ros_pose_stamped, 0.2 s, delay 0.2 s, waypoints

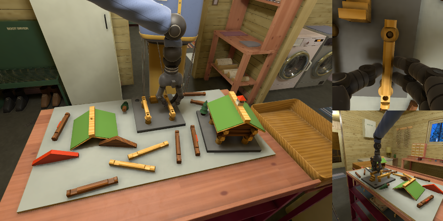R 619 19 88, -2 2 -100, -28 96 2, 13, tips 0 -19 176, 15 17 178, -15 17 178. Base. Camera 1296 -7 617, -76 1 -65, -2 100 5
pose: {position: {x: 0.6187, y: 0.0194, z: 0.0883}, orientation: {x: 0.140, y: -0.990, z: -0.009, w: 0.008}}
gripper: {position: 0.0132}
thumb: {thumb_x: 0.0000, thumb_y: -0.0187, thumb_z: 0.1763}
index: {index_x: 0.0152, index_y: 0.0170, index_z: 0.1784}
middle: {middle_x: -0.0152, middle_y: 0.0170, middle_z: 0.1780}
base: {forward: 0.0000, left: 0.0000, turn_left: 0.000}

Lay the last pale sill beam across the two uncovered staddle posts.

pose: {position: {x: 0.6187, y: 0.0195, z: 0.0883}, orientation: {x: 0.136, y: -0.991, z: -0.010, w: 0.008}}
gripper: {position: 0.0144}
thumb: {thumb_x: 0.0000, thumb_y: -0.0199, thumb_z: 0.1764}
index: {index_x: 0.0152, index_y: 0.0181, index_z: 0.1785}
middle: {middle_x: -0.0152, middle_y: 0.0181, middle_z: 0.1781}
base: {forward: 0.0003, left: 0.0005, turn_left: 0.000}
